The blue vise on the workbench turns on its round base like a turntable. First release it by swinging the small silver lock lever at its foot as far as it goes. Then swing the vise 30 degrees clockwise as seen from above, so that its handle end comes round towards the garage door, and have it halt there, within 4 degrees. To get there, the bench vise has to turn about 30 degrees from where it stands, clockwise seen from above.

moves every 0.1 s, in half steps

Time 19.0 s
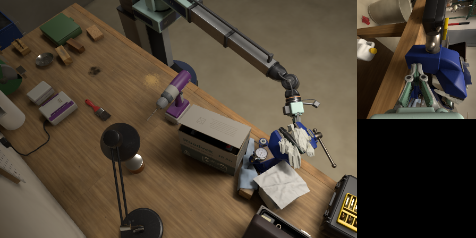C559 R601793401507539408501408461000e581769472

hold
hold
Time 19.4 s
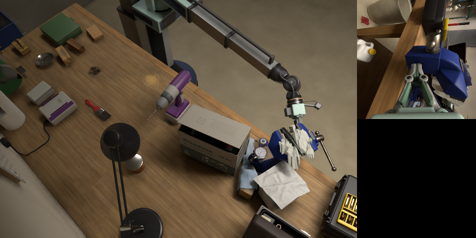C559 R602793399507539408501408461000e582769470

R497490527
R496482561
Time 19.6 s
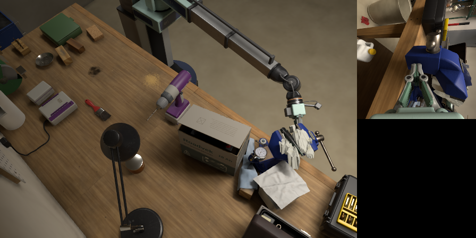C559 R602793399507539408501408461000e581769471

R491472604
R489464631
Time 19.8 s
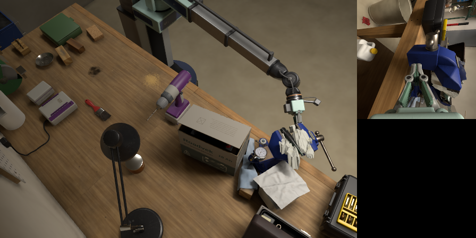C559 R601791406507539408501408461000e581768477

R486462643
R486462643500500500540
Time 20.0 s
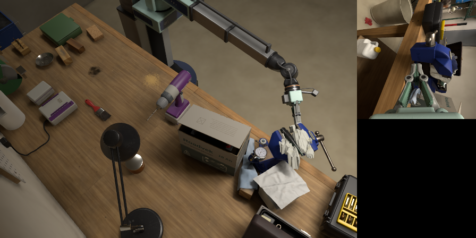C559 R600788416507539408501408461000e579765487

R488466629500500500540
R489472606500500500540
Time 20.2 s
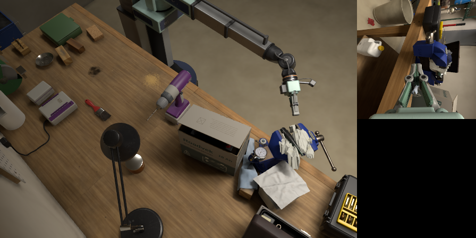C559 R600786425507539408501408461000e578763497

R495482569500500500540
R497490537500500500540
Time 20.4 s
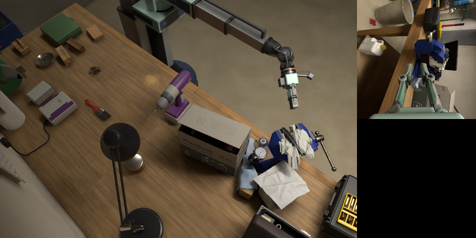C559 R599783434507539408501408461033e577761504

R500496514500500500540
R501500504500500500540
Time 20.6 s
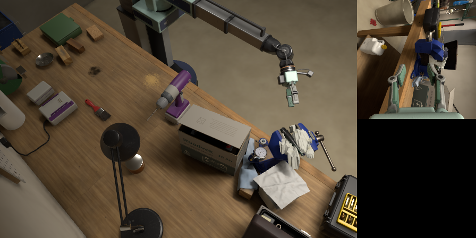C559 R599783436507539408501408461060e577760505

R500500502500500500536
R500500500
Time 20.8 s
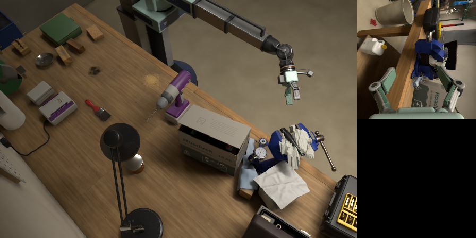C559 R599783436507539408501408461095e577760505

hold
hold
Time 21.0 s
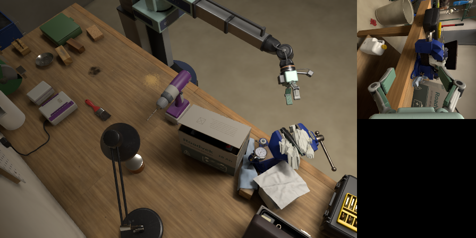C559 R599783436507539408501408461096e577760505

hold
hold
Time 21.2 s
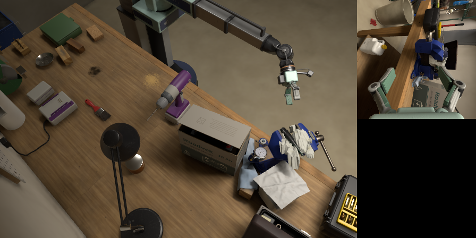C559 R599783436507539408501408461096e577760505

hold
hold
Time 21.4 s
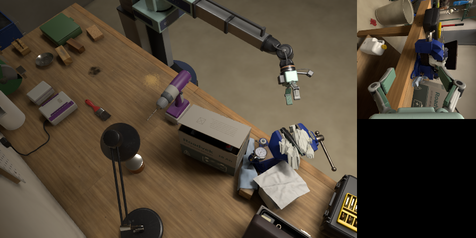C559 R599783436507539408501408461096e577760505

hold
hold
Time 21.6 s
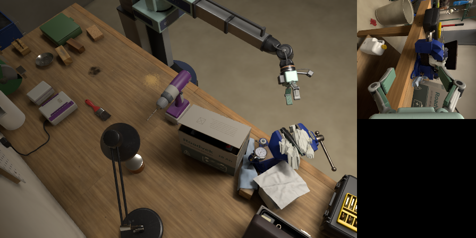C559 R599783436507539408501408461096e577760505

done
